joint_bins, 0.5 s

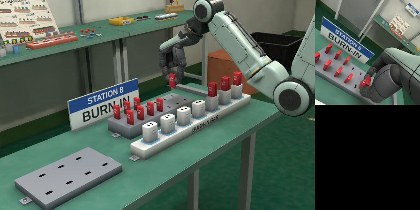R joints 13 10 123 -4 -95 5, 582 -114 155, 2 0 -100, 94 -35 1, 8, tips 19 36 148, 21 74 150, 8 54 76, -14 51 68. Torso joints 677. Camera 119 976 540, 40 -84 -38, -91 -42 -3

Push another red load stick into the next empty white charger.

139 92 168 132 124 121 0 128 128 128 128 128 128 128 128 128 128 128 128 128
